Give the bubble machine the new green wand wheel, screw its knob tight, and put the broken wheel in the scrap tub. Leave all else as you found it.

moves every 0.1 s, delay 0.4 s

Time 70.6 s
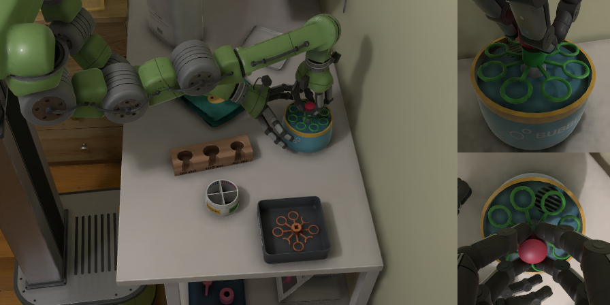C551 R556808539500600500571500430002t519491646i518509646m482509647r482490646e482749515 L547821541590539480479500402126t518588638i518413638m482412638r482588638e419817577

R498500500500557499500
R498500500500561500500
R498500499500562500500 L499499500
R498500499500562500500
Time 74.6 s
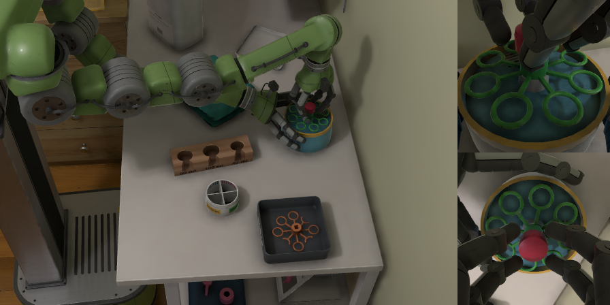C551 R556808539500600500578500563023t519480646i518519646m482519646r482480646e483759515 L553823540592534480479500402126t518577645i518424645m482425646r482577645e423816576

R497498499500440500500 Lt500495500i500501500r500498500
R497500499500440500500e501501500 Lt500497500i500499500m500501501r500499501e502498500
R497499499500440500500 Lt500499501i500508502m500509503r500493503
R498498500500440500500 Lt500496502i500514504m500514504r500487504
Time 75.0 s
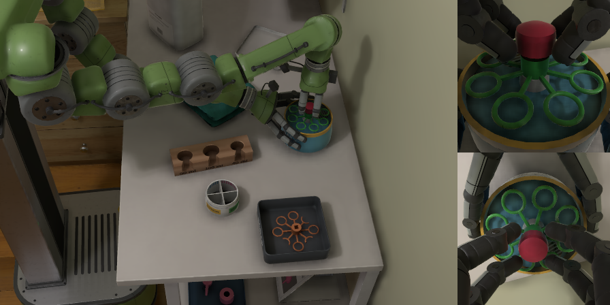C551 R556807540500600500503500600022t519481646i518519646m482519646r482480646e483757515 L553823540592534480479500402126t518574647i518428646m482426646r482574646e423816576

R498499500500440500500 Lt500496502i500513504r500489503
R498500499500440500500 Li500510503m500512503
R497500499500440500500 Lm500511503
R497499499500440500500e500501500 Lt500495502m500510503e502498500
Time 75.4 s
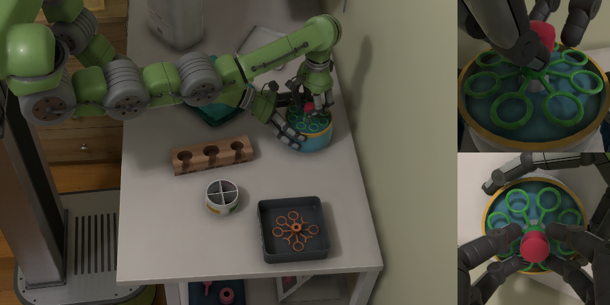C551 R556807539500600500426500567021t519481646i518519646m482519646r482480646e483757515 L553823540592534480479500402126t518572647i518429647m482427646r482573646e423816576

R498498500500440499500
R498499499500440500500
R498499499500440500500
R498499499500440500500
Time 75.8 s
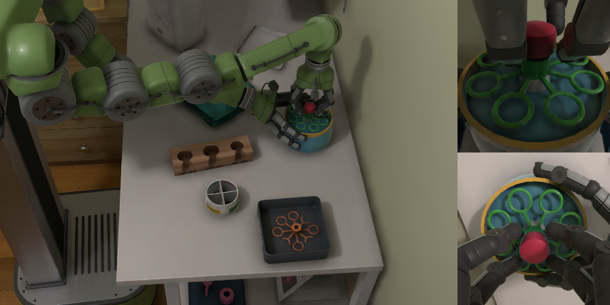C551 R556808539499600500401499487021t519481646i518519646m482519646r482480646e483756515 L553823540592534480479500402126t518572647i518429647m482428646r482573646e423816576

R498499499500440500500
R497499500500440500500
R497499500501440500500
R498499499500440500500
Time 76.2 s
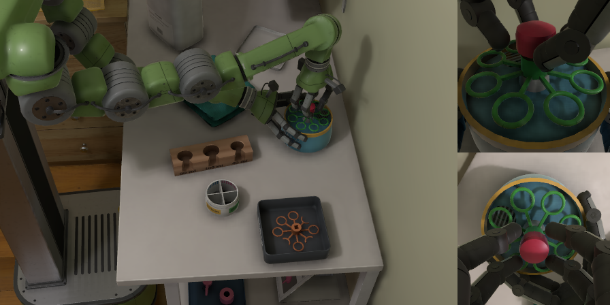C551 R556808539500600500436499423021t519481646i518519646m482519646r482480646e483756515 L553823540592534480479500402126t518572647i518429647m482427646r482573646e423816576

R499499498500440500500
R498499499500444500500
R497499499500464500500
R497499500500486500500
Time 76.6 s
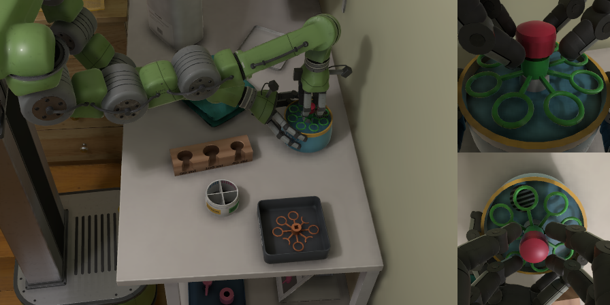C551 R556808539500600500528500404021t519481646i518519646m482519646r482480646e482752515 L553823540592534480479500402126t518572647i518429647m482427646r482573646e423816576

hold
hold
Rt500502500i500498500m500498500r500502500
Rt500504500i500496500m500495500r500507500
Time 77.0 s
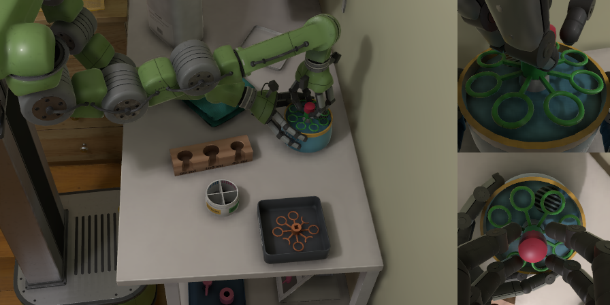C551 R555808539500600500573500432021t519481646i518519646m482519646r482480646e482749515 L553823540592534480479500402126t518572647i518429647m482427646r482573646e423816576

R498499499r500509500
Rt500504500i500496500m500495500r500504500
Rt500504500i500496500m500495500r500504500
R498499499i500496500
Rt500501500i500497499m500497499r500503499
Rt500507497i500489495m500488495r500513495
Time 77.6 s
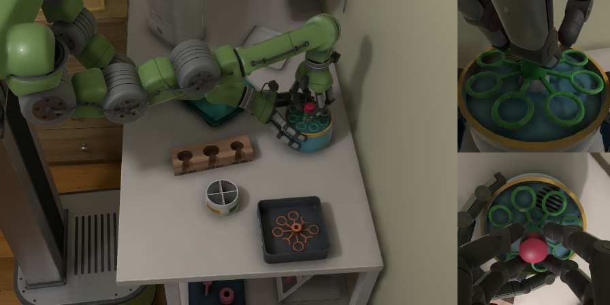C551 R556808540500600500573500431015t519485646i518516646m482515647r482487646e482749515 L553823540592534480479500402126t518572647i518429647m482427646r482573646e423816576

Rt500511495i500484493m500483492r500518492
Rt500509496i500487494m500486493r500515493
R498498499500502500500t499510495i500485493m500484492r500517491
R498498500500514500500t499511495i500483492m500483491r500519490
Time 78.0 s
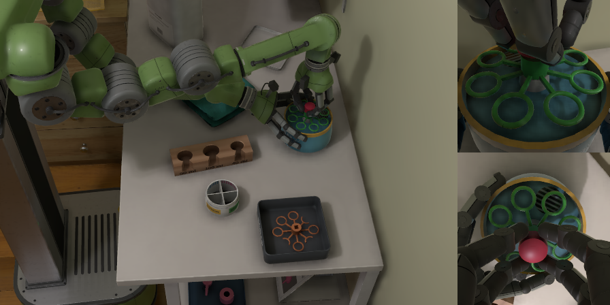C551 R556808539500600500573500431008t519488646i518512646m482511646r482488646e482749515 L553823540592534480479500402126t518572647i518429647m482427646r482573646e423816576

R498498500500529499500i500484492m500483492r500518491
R498498500500544499500i500484492r500519491
R498498500500555500500t499512495i500482491m500481491r500520490
R498498500500560500500t499512494i500481490m500480489r500521489
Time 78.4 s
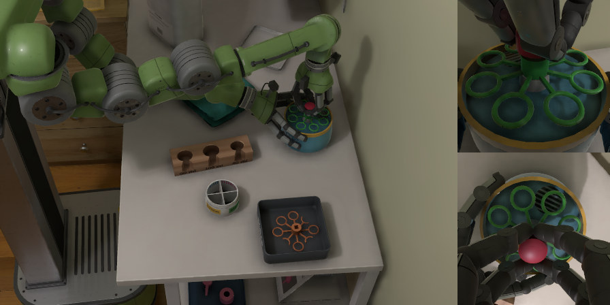C551 R556808539499600499567500426000t519492644i518507644m482507644r482492645e482749515 L553823540592534480479500402126t518572647i518429647m482427646r482573646e422816576

R499498500500560499500i500482491m500481490r500520490
R498498500500560499500t499509496i500485493m500484492r500517492
R498498500500561499500t499507497i500488495m500487494r500514494
R499499500500561500500t499506498i500490496m500489495r500512495
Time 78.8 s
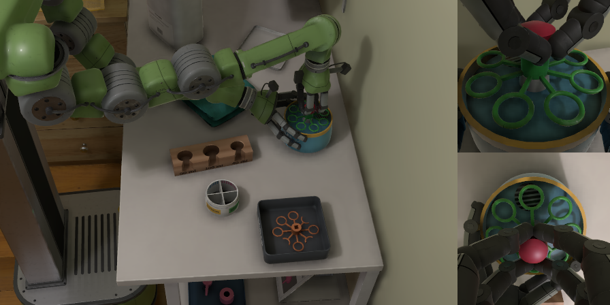C551 R555808539499600499502500400000t519493645i518507644m482506645r482493645e483753515 L553823540592534480479500402126t518572647i518429647m482427646r482573646e423816576

R499499500500560500500t499505498i500492497m500491496r500509496
R499498499500560499500t499503499i500494498m500494498r500506498
R498499499500560499500t499502499i500495498m500496498r500504498
R498499499500561500500t499501500i500497499m500497499r500503499
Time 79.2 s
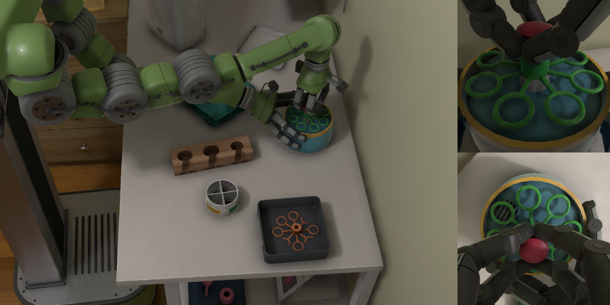C551 R555808539500600500426500433000t519493645i518508645m482507645r482493645e483756515 L553823540592534480479500402126t518572647i518429647m482427646r482573646e423816576

R499499499500561500500t499500500i500498499m500498499r500502499
R499499499500561500500i500498500r500501500
R498499499500560500500t500499500i500499500m500498500
R498499500500560500500m500499500r500499500
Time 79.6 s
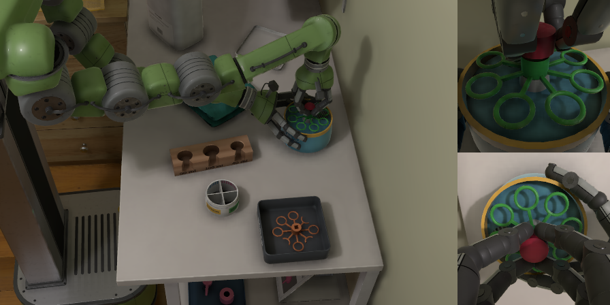C551 R555808539500600500401500512001t519492646i518509646m482509646r482492646e483758515 L552823540592534480479500402126t518572647i518429647m482427646r482573646e423816576

R498500500500560500500
R498500499500560500500i500499500
R499500499500560500500
R499499499500560500500
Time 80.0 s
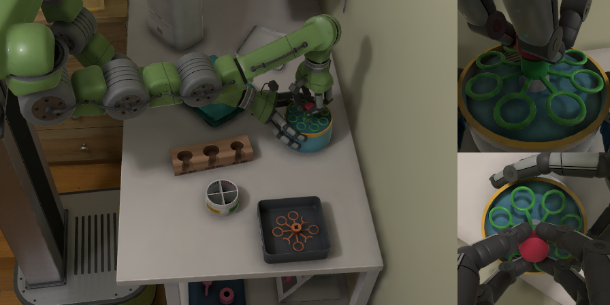C551 R555808539500600500445500584003t519491646i518510646m482509646r482491646e483759515 L553823540592534480479500402126t518572647i518429647m482427646r482573646e423816576

R498499499500560500500
R498500499500560499500
R498500499500560499500t499500500
R498499499500560500500i500501500
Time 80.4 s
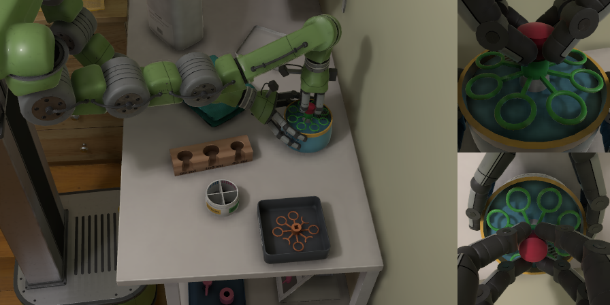C551 R555808540500600500527500596003t519491646i518509646m482509646r482490646e483758515 L552823540592534480479500402126t518572647i518429647m482427646r482573646e423816576

R498499499500560500500
R498500499500560500500
R498500499500556500500
R498499499500536500500t500501500i500499500r500502500
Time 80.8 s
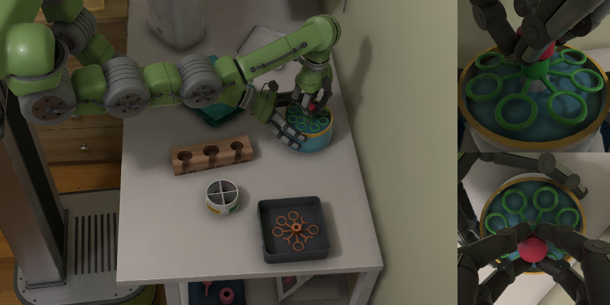C551 R555808539500600500591500542003t519490646i518509646m482509646r482490646e483759515 L553823540592534480479500402126t518572647i518429647m482427646r482573646e423816576

R498499499500514500500m500498499r500502499
Rr500503499
Rm500499500r500502499
hold
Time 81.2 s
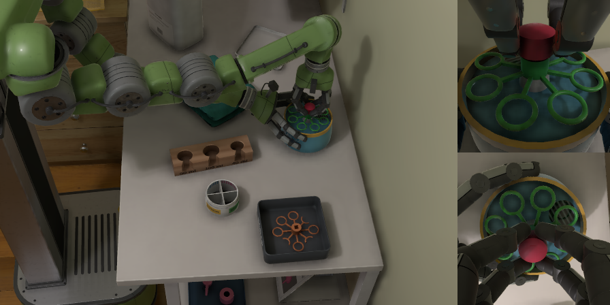C551 R556808539500600500596500471003t519490646i518509646m482509646r482490646e483759515 L553823540592534480479500402126t518572647i518429647m482427646r482573646e423816576

R498499500500498499500t499498500i500502500m500502500r500499500
R498499500500495500500t499494500i500507500m500507500r500494500
R498499500500486500500t499491500i500510500m500510500r500491500
R498499500500475500500t500491500i500510501m500510501r500491500
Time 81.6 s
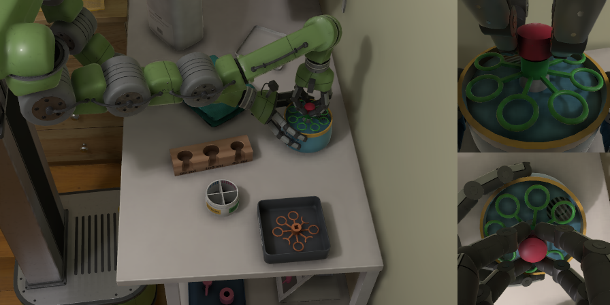C551 R556808539500600500595500469002t519490646i518509646m482509646r482490646e483759515 L553823540592534480479500402126t518572647i518429647m482427646r482573646e422816576

R497500500500459500500i500506501r500493501
R497499499500447500500t500498500m500503500r500497500
R498499499500441500500m500501500r500499500
R498498499500440500500t500501500r500501500
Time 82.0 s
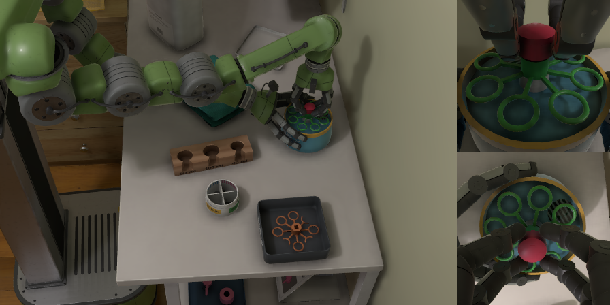C551 R556808539500600500599500488019t518482646i518517646m482517646r482483646e483759515 L553823540592534480479500402126t518572647i518429647m482427646r482573646e422816576

R497499499500440500500
R497499499500440500500
R498499499500440500500
R498500500500440500500
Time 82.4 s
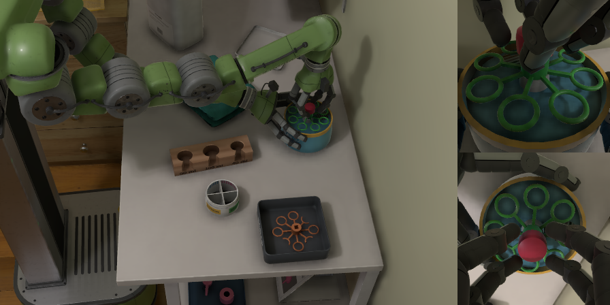C551 R556808539500600500584500554023t518480646i518519647m482519646r482480646e483759515 L553823540592534480479500402126t518572647i518429647m482427646r482573646e422816576

R498499500500440500500
R498499499500440500500e501499500 Le502498500
R498499499500440500500
R498499499500440500500
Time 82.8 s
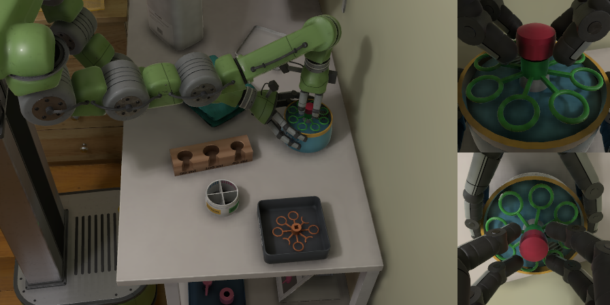C551 R556808539500600500514500599022t519481646i518519647m482519646r482481647e483758515 L553823540592534480479500402126t518572647i518429647m482427646r482573646e422816576

R497499500500440500500
R497499500500440500500
R497499500500440500500
R498499499500440500500
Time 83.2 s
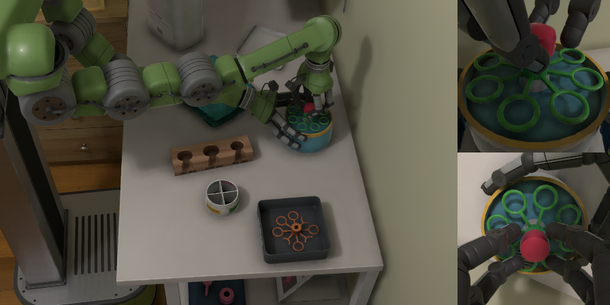C551 R556808539500600500426500567022t519481646i518519647m482519646r482481647e483758515 L553823540592534480479500402126t518572647i518429647m482427646r482573646e422815576

R498499499500440499500e501502500 Le502498500
R498499499500440499500
R498499499500440500500
R498499500500440500500
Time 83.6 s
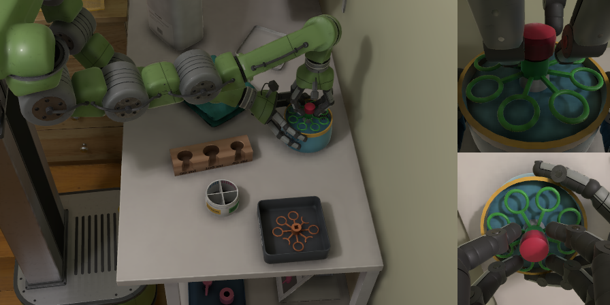C551 R555808539499600500401499488022t519481646i518519647m482519646r482481647e483756515 L553823540592534480479500402126t518572647i518429647m482427646r482573646e422815576

R498499499500440500500
R497499499500440500500e500496500
R498498499500440500500
R498499500500440500500
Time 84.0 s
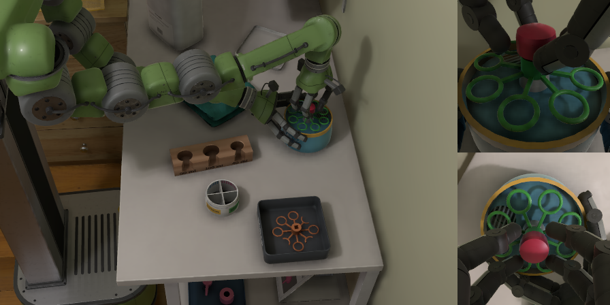C551 R556808539500600500445500417022t519481646i518519647m482519646r482481647e483755515 L553823540592534480479500402126t518572647i518429647m482427646r482573646e422815576

R498499500500440500500
R498500500500444500500
R498500499500464500500
hold
